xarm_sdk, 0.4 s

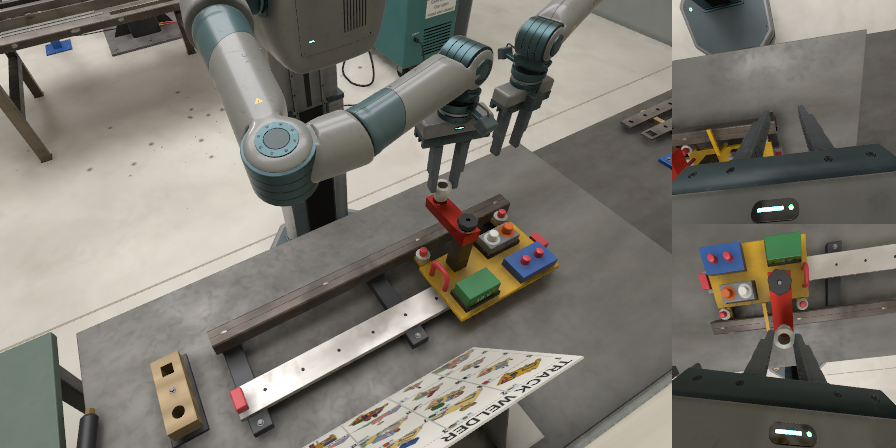R 483 33 230, 2 0 -100, -31 -95 0, 35. L 424 284 177, 0 0 -100, 4 100 0, 50. Base. Camera 926 -448 835, -58 30 -76, 51 86 -5
right.set_servo_cartesian([482.6, 32.8, 230.1, -179.9, -1.2, -18.0])
right.set_gripper_position(232)
left.set_servo_cartesian([424.3, 283.9, 177.2, 179.9, 0.1, 177.8])
left.set_gripper_position(330)
base.move(0.0, 0.0, 0.0)

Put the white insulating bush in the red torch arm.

right.set_servo_cartesian([478.3, 33.0, 225.3, -177.7, -9.5, -18.3])
right.set_gripper_position(165)
left.set_servo_cartesian([424.3, 284.0, 177.1, 179.8, 0.1, 177.8])
base.move(-0.1, -0.1, 0.0)
